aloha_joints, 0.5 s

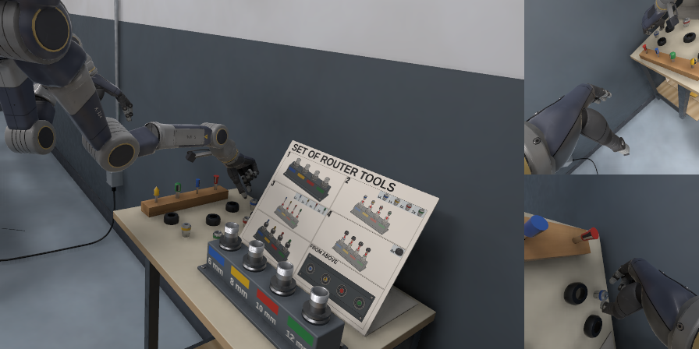R joints -31 43 27 43 -26 -38 -31, 676 -31 60, 29 -37 -88, 78 63 0, 25, tips 15 19 125, 15 74 125, 6 44 74, -10 40 66, -22 39 59. L joints 19 15 24 120 25 -109 -41, 383 340 219, 0 0 -100, -98 19 0, 96, tips 15 12 123, 21 -106 124, 4 -106 125, -13 -107 122, -28 -104 102. Torso joints 679. Base. Camera -28 -929 529, 61 72 -34, 78 -61 11
[0.338, 0.262, 0.418, 2.099, 0.439, -1.908, -0.718, 1.00, 0.015, 0.012, 0.123, 0.021, -0.106, 0.124, 0.004, -0.106, 0.125, -0.013, -0.107, 0.122, -0.028, -0.104, 0.102, -0.550, 0.754, 0.467, 0.747, -0.449, -0.669, -0.539, 0.26, 0.015, 0.019, 0.125, 0.015, 0.074, 0.125, 0.006, 0.044, 0.074, -0.010, 0.040, 0.066, -0.022, 0.039, 0.059, 0.679, 0.000, 0.000, 0.000]

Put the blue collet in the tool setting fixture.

[0.337, 0.262, 0.418, 2.099, 0.438, -1.907, -0.718, 1.00, 0.015, 0.012, 0.123, 0.021, -0.106, 0.124, 0.004, -0.106, 0.125, -0.013, -0.107, 0.122, -0.028, -0.104, 0.102, -0.539, 0.596, 0.348, 0.860, -0.366, -0.474, -0.814, 0.26, 0.015, 0.019, 0.125, 0.015, 0.074, 0.125, 0.006, 0.044, 0.074, -0.010, 0.040, 0.067, -0.021, 0.039, 0.059, 0.679, 0.000, 0.000, 0.000]
